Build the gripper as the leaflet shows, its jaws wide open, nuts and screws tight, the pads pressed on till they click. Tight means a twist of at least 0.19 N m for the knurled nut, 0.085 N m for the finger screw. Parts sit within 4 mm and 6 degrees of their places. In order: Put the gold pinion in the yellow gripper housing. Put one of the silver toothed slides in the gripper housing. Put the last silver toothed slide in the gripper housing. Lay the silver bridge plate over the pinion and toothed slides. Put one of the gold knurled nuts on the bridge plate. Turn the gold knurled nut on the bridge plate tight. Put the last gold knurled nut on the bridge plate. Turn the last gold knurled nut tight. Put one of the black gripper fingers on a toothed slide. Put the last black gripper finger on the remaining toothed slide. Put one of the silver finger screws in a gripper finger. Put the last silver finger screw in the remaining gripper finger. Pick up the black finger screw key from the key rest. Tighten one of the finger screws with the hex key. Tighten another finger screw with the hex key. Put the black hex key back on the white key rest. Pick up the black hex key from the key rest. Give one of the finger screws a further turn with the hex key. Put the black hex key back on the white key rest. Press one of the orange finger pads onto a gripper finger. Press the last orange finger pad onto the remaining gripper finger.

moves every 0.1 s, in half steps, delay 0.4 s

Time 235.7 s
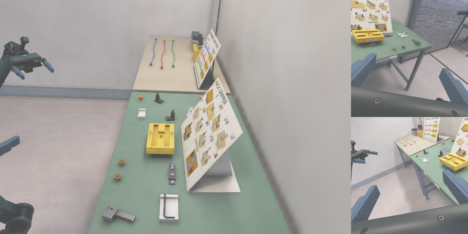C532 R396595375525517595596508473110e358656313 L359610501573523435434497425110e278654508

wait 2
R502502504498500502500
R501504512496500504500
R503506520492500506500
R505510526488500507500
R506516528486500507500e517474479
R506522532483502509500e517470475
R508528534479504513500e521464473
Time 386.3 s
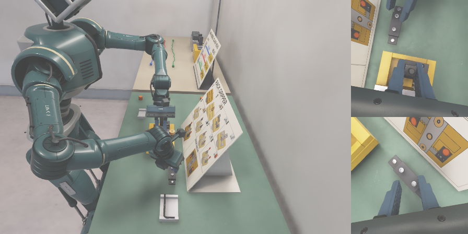C532 R503668426522590536586500448030e432601363 L490653455501587451400501499017e476591554

R506526516500500500470 L500460502
R504516506 L498448512502496500500
L498446526502490502500
R500500500 L496456556504478502500
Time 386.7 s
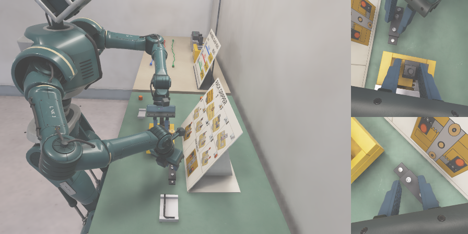C532 R503672432522590537586500449030e435604365 L490653455501587451400501499029e476590554

L491470582506470502500
L489480596506466502500
L487486598506464502500e471468578
L487490598504464502500e465474578
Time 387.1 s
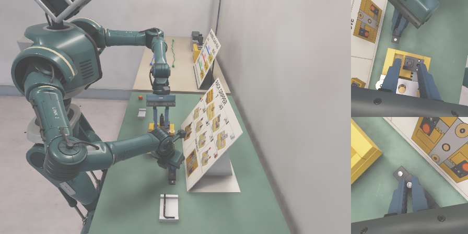C532 R504675434522590537586500449009e437606367 L489642460504588452400500493029e476584558

L489492600504464502500e459482580
L489494600504464502500e453486582
L489496600502464500500
L489500600502464500500
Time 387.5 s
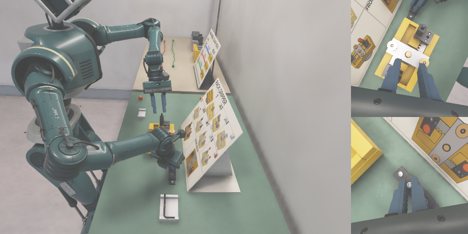C532 R504675434522590537586500449008e437606367 L487637481514590459406500467029e471577574

L489500600500464500500
L491502600498464498500
L493506600498464498500e419508565
L493510596498466498500
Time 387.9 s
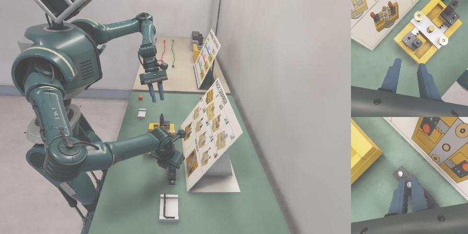C532 R504675434522590537586500449008e437606367 L484636506526591467420500439029e457575597

L493512590498468496500
L495516572498474496500
L500516550498482498500
L502510526500490500500
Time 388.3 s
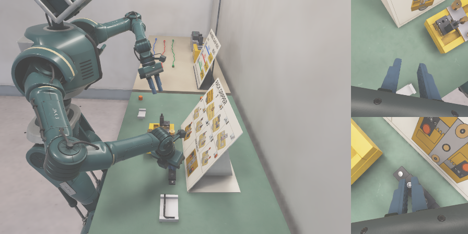C532 R504675434522590537586500449008e437606367 L483637525535590472437500422029e444576609

hold
hold
hold
R500488500
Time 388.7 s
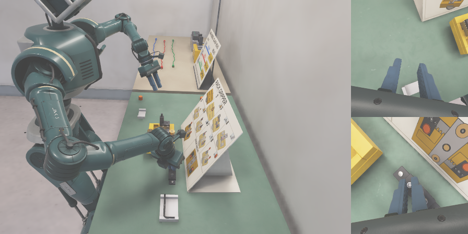C532 R504675434522590537586500449008e437606367 L482640539541588477452500412029e428581618

R500476500
R498468500498508502500
R496464502496516504500
R494456506496524504500
R490450510496530504500
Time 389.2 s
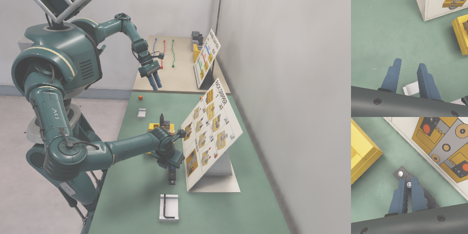C532 R504674434522590537586500449008e437606367 L482640539541588478452500412029e428581618

R484446512496534502500
R480448516496534502500
R476452520496534502500
R472456524498534502500
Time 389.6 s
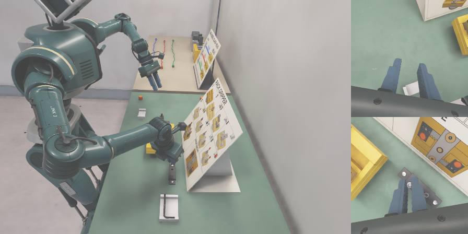C532 R503666434524592532579501439008e437603366 L482640539541588478452500412029e428581618

R468460526498536500500
R466466530498536500500
R464472534500534498500
R462478536500534498500e536500524
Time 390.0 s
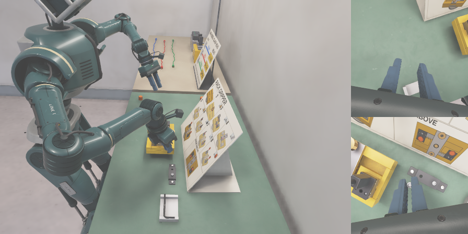C532 R499654438530593523561500421008e438600366 L482640539541588478452500412029e428581618

R462488538500536498500e544506534
R466500540500536496500e546524542
R478516538502534496500e542534548
R494528532502530496500e534534546
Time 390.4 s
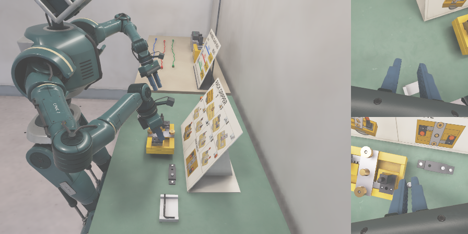C532 R491646445535592514538499407008e443601369 L482640539541588478452500412029e428581618

R506532520502522496500e520526532
R510528508500514498500
R506516500500506498500
hold
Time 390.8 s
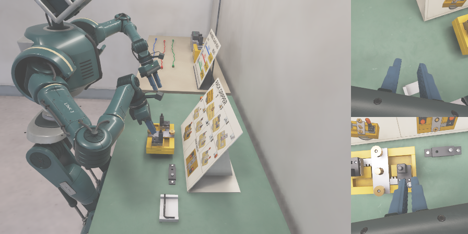C532 R484647455541591504509500400008e454607380 L482640539541588478452500412029e428581618

hold
hold
R502504502
R502510502
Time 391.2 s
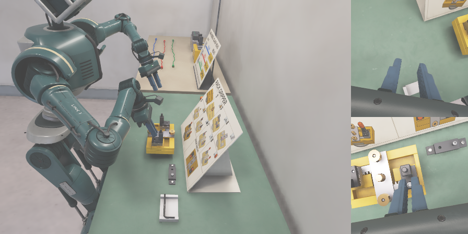C532 R485652456543590500500500400008e455609382 L482640539541588478452500412029e428581618

R502512502
R502512502
R500514500
R500516500
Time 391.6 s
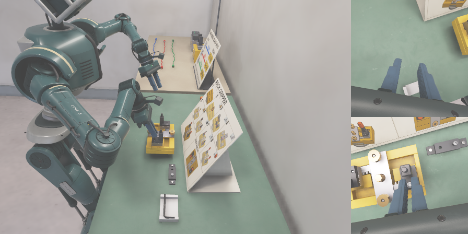C532 R486653456543590500501500400008e455610382 L482640539541588478452500412029e428581618

R500510500
hold
hold
R500502500502514502500
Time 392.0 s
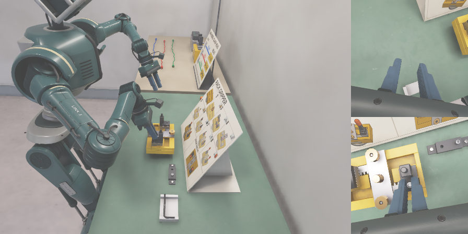C532 R486656456543590500501500400008e454611382 L482640539541588478452500412029e428581618

R500502500502530502500
R500502500500534500500
R500502500500532500514
R500502500500520500506
hold
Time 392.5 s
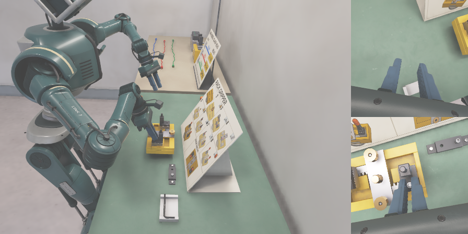C532 R486656456543590499496500400008e455612383 L482640539541588478452500412029e428581618

hold
hold
hold
hold
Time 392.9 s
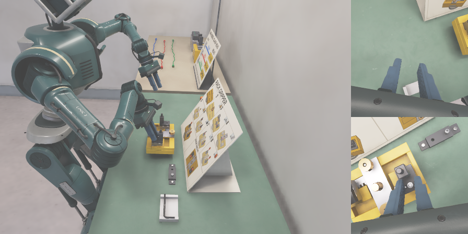C532 R486656456541590489475500403021e457614388 L482640539541588478452500412029e428581618

R500498500
R500480500e510476498
R500460498e518454496
R490446492500498502500e514450488
R484442480500494504516e502444476
R502458452500488504500e472444446
